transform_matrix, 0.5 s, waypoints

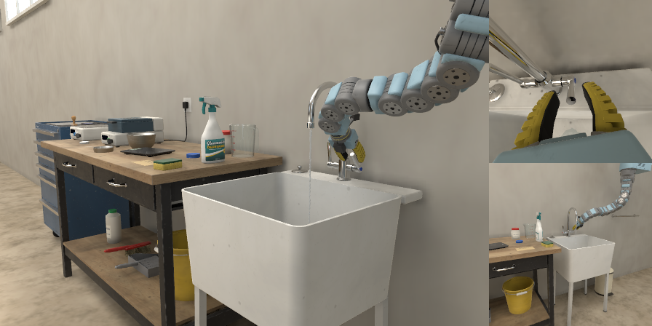R 663 -234 405, 20 -71 -68, -96 -27 0, 45. Base. Camera -279 897 625, 81 -57 -16, -58 -82 -1
matrix: 0.187 -0.962 0.199 0.663 -0.650 -0.273 -0.710 -0.234 0.737 0.004 -0.676 0.405; gripper: 0.045
base: 0.000 0.000 0.000

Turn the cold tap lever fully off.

matrix: 0.187 -0.961 0.203 0.664 -0.649 -0.276 -0.709 -0.236 0.738 0.001 -0.675 0.406; gripper: 0.005
